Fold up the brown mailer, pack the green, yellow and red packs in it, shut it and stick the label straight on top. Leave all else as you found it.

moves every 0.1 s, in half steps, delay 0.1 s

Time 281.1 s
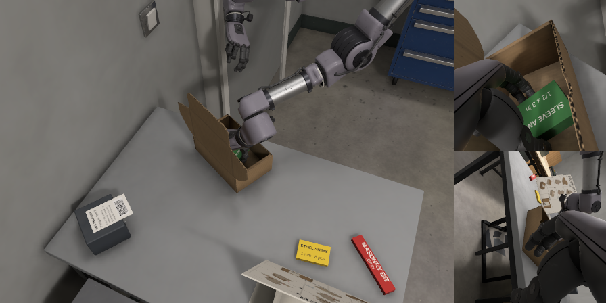C551 R494724529465587465545483412058t515511624i524583625m505583625r489540566l473538560e575680581 L491747445500600500584500446065t515494625i524414626m505414626r488458559l472461554e574663463

Lt500499500r500501505l500501504
Lt500499500r500501504l500501504
Lr500501503l500501502
hold
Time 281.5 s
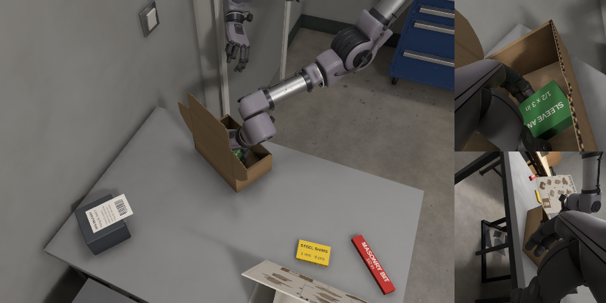C551 R494724529465587465545483412058t515511624i524583625m505583625r489540566l473538560e575680581 L492747445500600500584500446065t515494625i524414626m505413626r489459565l473462559e574663463

hold
L498456500
L500412500
L502390500
L502398500
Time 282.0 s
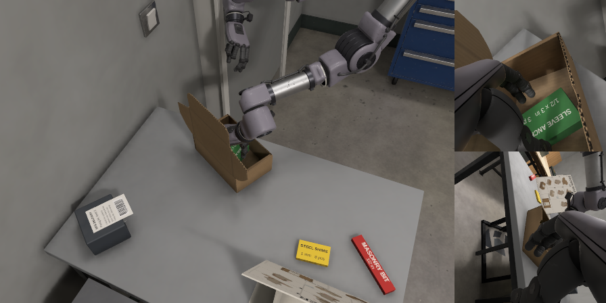C551 R494724529465587465545483412058t515511624i524583625m505583625r489540566l473538560e575680581 L491738445500600500584500446065t515494625i524414626m505413626r489460566l473462559e578667465

L500436498
L500476500
L500498500
hold
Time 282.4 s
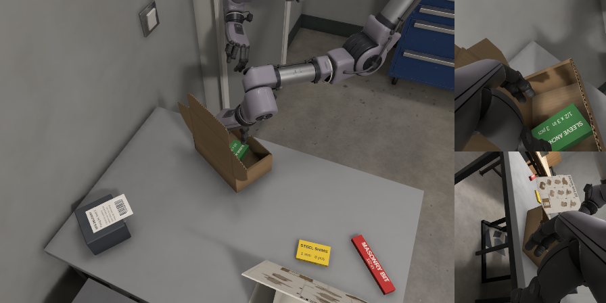C551 R494724529465587465545483412058t515511624i524583625m505583625r489540566l473538560e575680581 L492724444500600500584500446065t515494625i524414626m505413626r489460566l473462559e582669465

hold
hold
L500530500
L500558500
